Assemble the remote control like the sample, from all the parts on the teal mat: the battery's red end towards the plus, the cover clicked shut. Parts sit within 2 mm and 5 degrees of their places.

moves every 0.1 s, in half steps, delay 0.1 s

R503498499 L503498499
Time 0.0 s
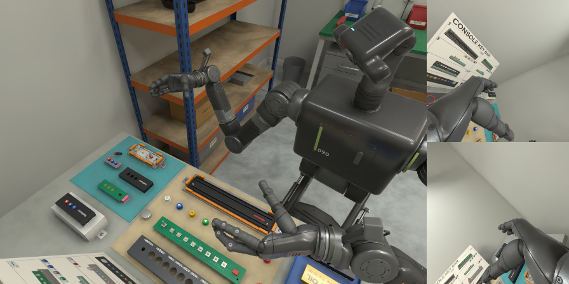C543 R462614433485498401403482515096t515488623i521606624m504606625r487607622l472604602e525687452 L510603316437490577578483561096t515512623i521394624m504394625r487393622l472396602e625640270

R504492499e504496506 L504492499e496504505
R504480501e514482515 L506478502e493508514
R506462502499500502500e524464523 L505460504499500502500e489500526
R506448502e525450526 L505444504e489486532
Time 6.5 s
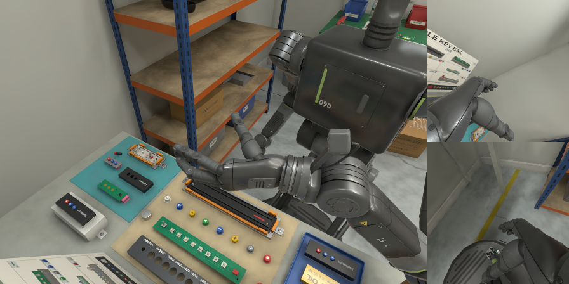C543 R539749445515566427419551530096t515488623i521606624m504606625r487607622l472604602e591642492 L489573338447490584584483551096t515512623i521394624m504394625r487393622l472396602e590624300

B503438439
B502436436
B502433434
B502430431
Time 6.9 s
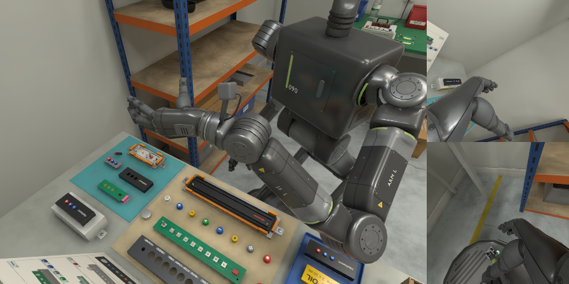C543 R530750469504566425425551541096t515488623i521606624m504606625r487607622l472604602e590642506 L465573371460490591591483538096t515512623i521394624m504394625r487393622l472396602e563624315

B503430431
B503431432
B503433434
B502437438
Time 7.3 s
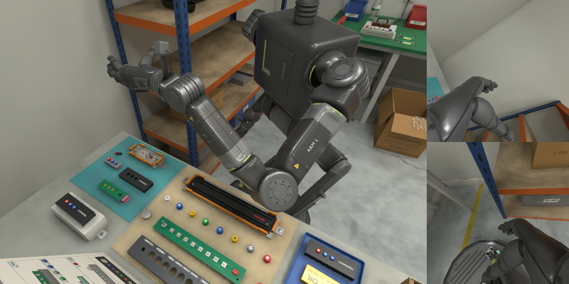C543 R525750502489566426434551555096t515488623i521606624m504606625r487607622l472604602e590642527 L442573419478490597597483520096t515512623i521394624m504394625r487393622l472396602e528624344

B502443443
B502448449
B503455456
B502463464
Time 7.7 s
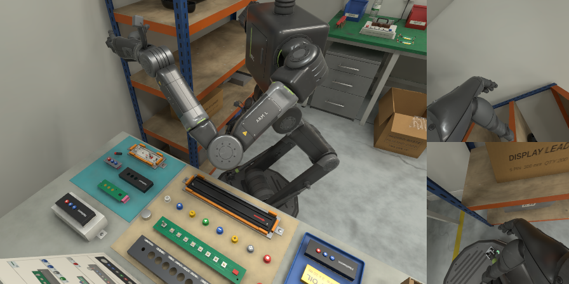C543 R526750533476566429445551566096t515488623i521606624m504606625r487607622l472604602e595642547 L430573467496490599599483502096t515512623i521394624m504394625r487393622l472396602e499624380

B502472472
B501481481
B501490490
hold
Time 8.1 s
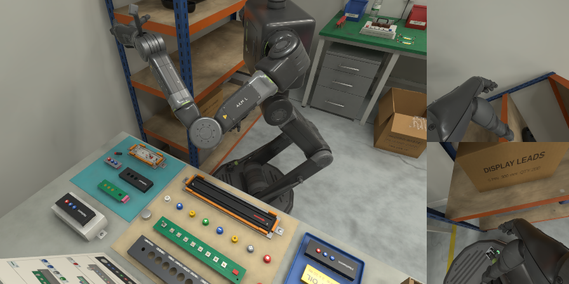C543 R528750545471566431450551570096t515488623i521606624m504606625r487607622l472604602e598642553 L427573485503490599598483495096t515512623i521394624m504394625r487393622l472396602e492625391

hold
hold
hold
hold
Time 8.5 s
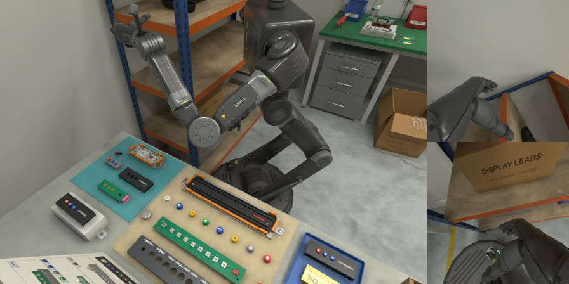C543 R529749546471566431450551570096t515488623i521606624m504606625r487607622l472604602e598642553 L427573486504490599598483495096t515512623i521394624m504394625r487393622l472396602e491624393

hold
hold
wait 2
Li499500500m500508500r500503501
Li497500500m500530494r500525500l501510505
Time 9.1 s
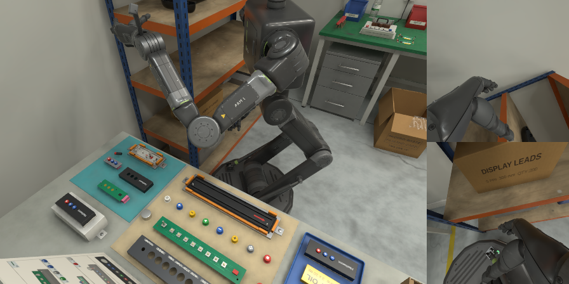C543 R528750546471566431450551570096t515488623i521606624m504606625r487607622l472604602e598642553 L427573486504490599598483495096t515512623i521394624m504394625r487393622l472396602e491624393

Li495500500m501553474r501555484l504540505
Li495500500m502552453r502560458l507563484
Lm502532456r503540445l506553458
Lr501514460l503526456
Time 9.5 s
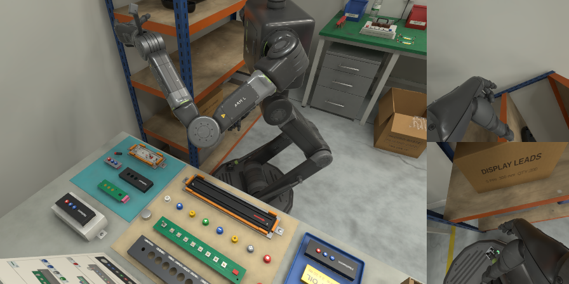C543 R528750546471566431450551570096t515488623i521606624m504606625r487607622l472604602e598642553 L427573486504490599598483495074t515512623i516395624m505452591r489454595l477448600e491624393

Lr501502483l501504471
Lr500500496
L498504495498500499500t500498501i500508502m500500499l500500495
L499518478492498499500t500492502i500514502
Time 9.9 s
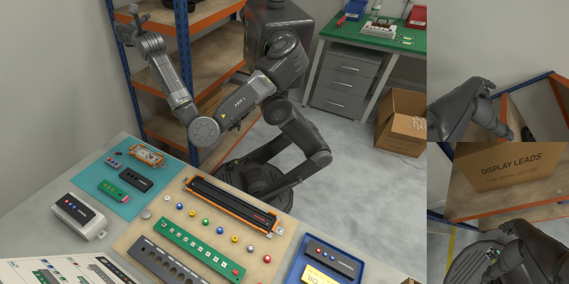C543 R528750546471566431450551570096t515488623i521606624m504606625r487607622l472604602e598642553 L427573486504490599598483495072t515512623i515395624m506456575r490460567l479461561e491624392

L503536456482494498500t500488501i500516497
L505556432470490496500t500487501i500512494
L507566420462486493500t500490500i500510487
L509570414454480492500i501511485
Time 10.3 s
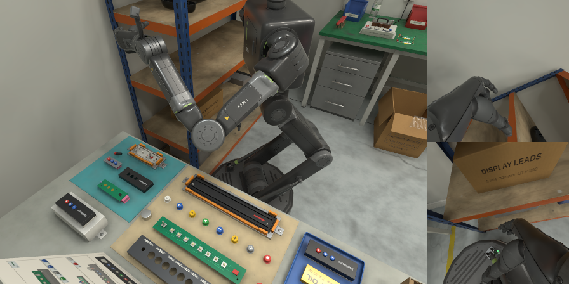C543 R528750546471566431450551570096t515488623i521606624m504606625r487607622l472604602e598642553 L428581477499504600598481502049t515499626i515414621m506456574r490460566l478461560e497623382

L510570417450476493500t500499497i501511488
L511568419445470493500t500496493i501510494
L511570421444466495500t500490486i501509499
L510570423444462497500t501489484
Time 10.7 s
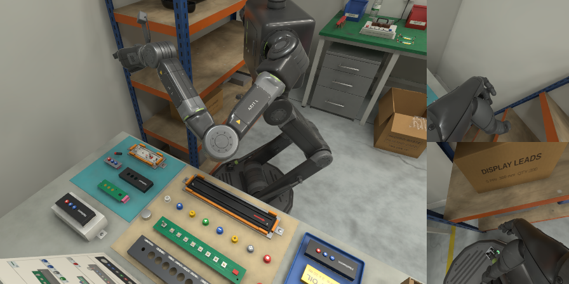C543 R529749546471566431450551570096t515488623i521606624m504606625r487607622l472604602e598642553 L430596461483536592595481525037t516494621i517427607m506456574r490460566l478461560e504617371

L509570425445460500500t501490487i501505500
L511570427446456502500t501491494i501504500
L511572427449454506500t501490498i500503500
L511574427452452509500t501491500i499500500e515510495
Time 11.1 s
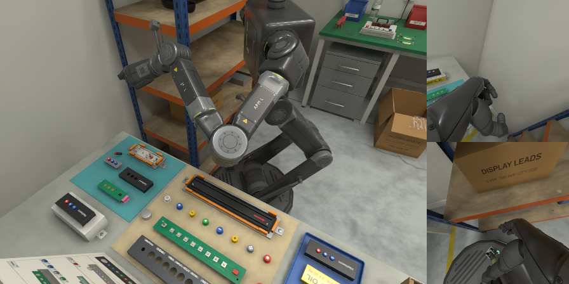C543 R529749546471566431450551570096t515488623i521606624m504606625r487607622l472604602e598642553 L432610445461565566584496554020t517480607i518434608m506456574r490460566l478461560e507616367

L511574427455452514500t500495498i501506497m500500499r500500498l501500499e515518499
L511576427460452518500t500501500i500501500m500500501r500500499l501500500e519528500
L511580427464454519500t500498500m500500501e525536502
L511582426467458520500m500500501r500500501e534538501
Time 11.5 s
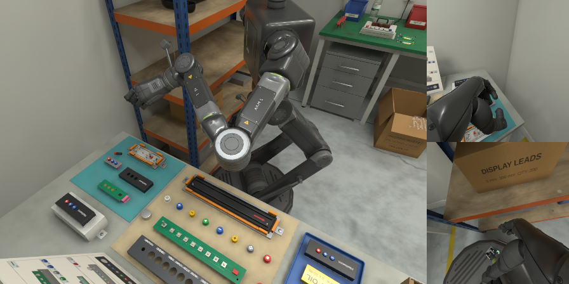C543 R528750546471566431450551570096t515488623i521606624m504606625r487607622l472604602e598642553 L433623432441573534566518573012t517474606i518437606m506456574r490460565l479461559e510618367

L509582425471462522500t500496499i500504499m500500499e539536499
L509578427476468519500t501487495i502513494m500500497r500500498l500499498e542530496
L507568437483476517500t500499500i500499500m500500499r500500501l500499500e536522494
L504544459490486511500m500500501r500500501
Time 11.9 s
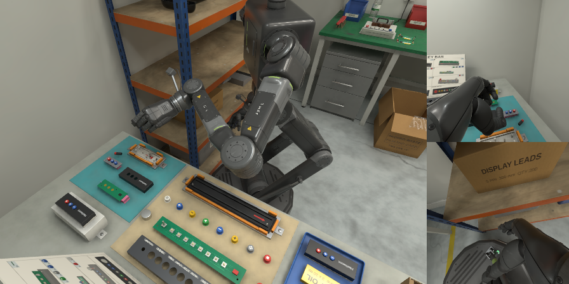C543 R529750546471566431450551570096t515488623i521606624m504606625r487607622l472604602e598642553 L435638416427568504542540581006t517469605i518440606m506457573r490460566l479461559e517625366

Lr500500501l500500501
Lt500503501
hold
hold
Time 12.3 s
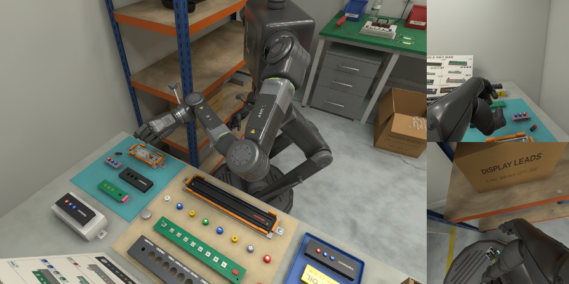C543 R528749546471566431450551570096t515488623i521606624m504606625r487607622l472604602e598642553 L435643410423564496534546582010t517470606i518435607m506457574r490460566l479460559e520626365

hold
hold
L496500501
hold
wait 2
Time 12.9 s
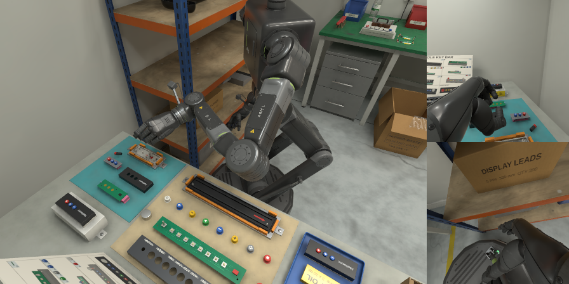C543 R529750546471566431450551570096t515488623i521606624m504606625r487607622l472604602e598642553 L435643410423564496535546582010t517471606i518435607m506457574r490460566l479461559e520626365

L486508504490510492500t500501500i500499500
L474516508477520486500
L463522510467532478500
L462526512462540474500
L462524512457548470500
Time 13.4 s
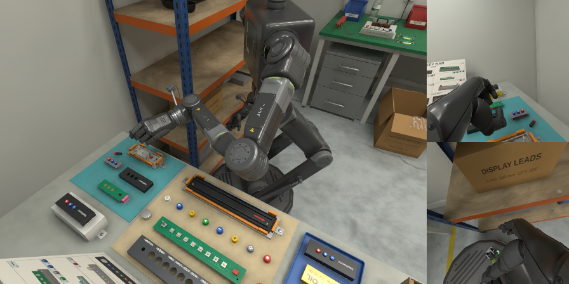C543 R529750546471566431450551570096t515488623i521606624m504606625r487607622l472604602e598642553 L430647412430571497550553568011t517471606i518434607m506457574r490460566l479461559e519623364

L464524513458552468500e493450476
L464522511461556467500e493444476
L467520510463558468500e493444478
L467520510466560469500e491448482
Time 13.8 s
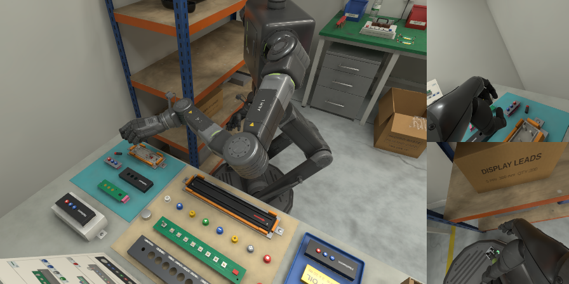C543 R529749546471566431450551570096t515488623i521606624m504606625r487607622l472604602e598642553 L425651414442582497576555536011t517472606i518434607m506457574r490460566l479461559e518616361

L467522510469562468500e483446488
L467522510473562467500e475442493
L469520510475564468500e466436501
L471518511480560472500
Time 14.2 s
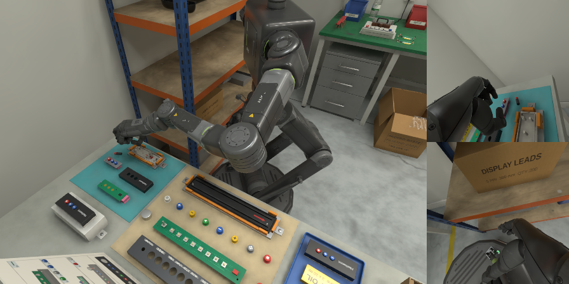C543 R528749546471566431450551570096t515488623i521606624m504606625r487607622l472604602e598642553 L420656416460592498591540492011t517472606i518434607m506457574r490460566l479461559e514606358

L471516511484558473500
L473516510487550476500e443418524
L474510508492544480500e445424530
L478510503493536483500e458454528
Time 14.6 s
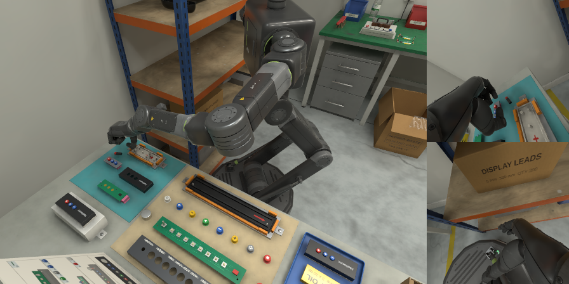C543 R529749546471566431450551570096t515488623i521606624m504606625r487607622l472604602e598642553 L415660418476597499586521454011t517472606i518434607m506457574r490460566l479461559e505593361

L480510503495534485500e467492527
L476514507493538483500e470534530
L473520512495546479500e464560542
L470524513497550478500
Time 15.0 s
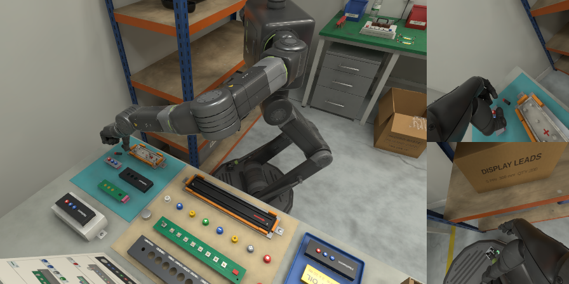C543 R529749546471566431450551570096t515488623i521606624m504606625r487607622l472604602e598642553 L411663418488599498573508432011t517472606i518434607m506457574r490460566l479461559e496593369

L468524514500548481500
L470520513501538485500
L482514509501524490500
hold
